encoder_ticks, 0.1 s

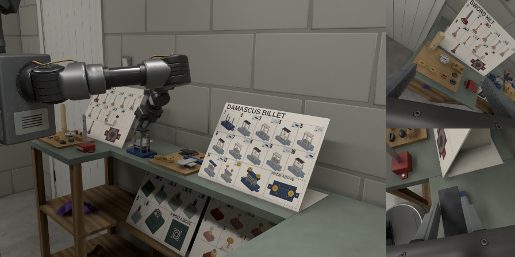R joints 99 44 -109 101 -36 16 -104, 573 -156 945, 14 64 -75, 98 -21 0, 35. L joints 34 147 -40 144 -5 12 -32, 351 426 1175, 73 -23 -64, 2 -93 36, 110. Torso joints 697. Base. Camera -618 -1226 1306, 81 54 -23, 56 -83 1
3169,2545,808,3202,1637,2229,870,35,2430,3716,1591,3684,1990,2188,1683,110,697,0,0,2048

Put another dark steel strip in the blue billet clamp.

3167,2543,807,3200,1637,2229,869,26,2430,3716,1591,3684,1990,2188,1683,110,697,0,0,2048
